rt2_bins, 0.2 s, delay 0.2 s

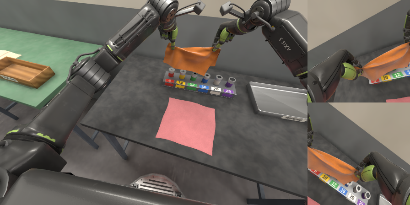R 671 -168 256, 10 18 -98, 99 7 11, 0, tips 16 39 124, 17 54 125, 6 45 64, -10 42 57, -22 42 52. L 655 18 256, 12 -17 -98, -99 -8 -11, 0, tips 15 -38 124, 17 -53 125, 6 -45 64, -10 -43 57, -22 -41 52. Base. Head 10 52. Camera 100 14 540, 60 10 -79, 17 -99 0

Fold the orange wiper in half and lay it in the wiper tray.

0 128 128 128 128 128 128 255 128 128 128 128 128 128 128 128 128 128 128 128 128 128 128 128 128 128 128 128 128 255 128 128 128 128 128 128 128 128 128 128 128 128 128 128 128 135 84 125 128 128
